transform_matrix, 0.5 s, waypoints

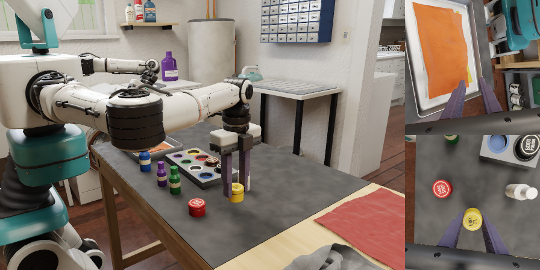R 385 -470 67, 0 0 -100, 100 -5 0, 42. L 420 236 108, -55 -11 -83, -83 4 55, 32. Base. Camera -97 -976 448, 57 76 -31, 79 -61 -3
right matrix: 0.051 0.999 0.003 0.385 0.999 -0.051 0.002 -0.470 0.002 0.003 -1.000 0.067; gripper: 0.042
left matrix: 0.033 -0.835 -0.550 0.420 -0.993 0.036 -0.114 0.236 0.115 0.550 -0.828 0.108; gripper: 0.032
base: 0.000 0.000 0.000

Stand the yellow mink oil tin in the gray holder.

right matrix: 0.050 0.999 0.001 0.435 0.999 -0.050 -0.001 -0.287 -0.001 0.001 -1.000 0.084; gripper: 0.039
left matrix: 0.032 -0.836 -0.548 0.420 -0.993 0.036 -0.114 0.236 0.115 0.548 -0.829 0.108
